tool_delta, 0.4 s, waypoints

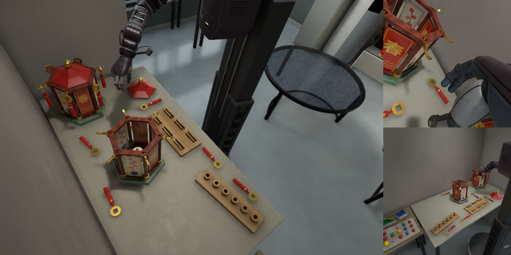R -200 663 717, -3 100 -7, -37 -8 -93, 42, tips 12 12 105, 20 67 105, 5 67 105, -8 34 55, -18 33 50. Base. Camera 910, 10 78 61, 99 -12 0

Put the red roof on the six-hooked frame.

R462362562505499503499t500500500i500500500m500499500r500500500l500500500 B500500500
